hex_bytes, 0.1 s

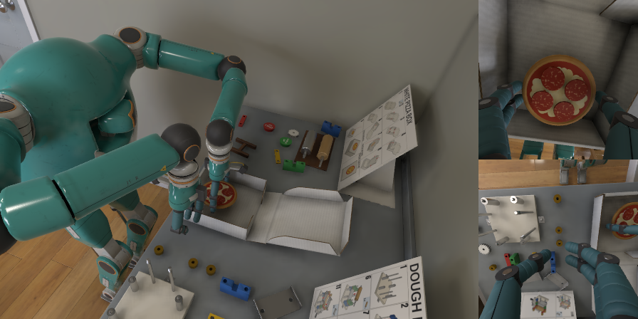R -77 598 425, 1 100 0, 34 0 94, 20, tips 0 -19 145, 12 18 146, -12 18 146. L -15 746 648, 1 100 -1, -20 0 -98, 111, tips 0 66 146, 12 -62 147, -12 -62 147. Base. Camera 798, 4 68 73, 100 -7 0

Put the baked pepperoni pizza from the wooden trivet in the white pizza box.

800800800800800800D608008008008008008008008008007FF7FF86480080080028180080080080080C7FA800800800800800800
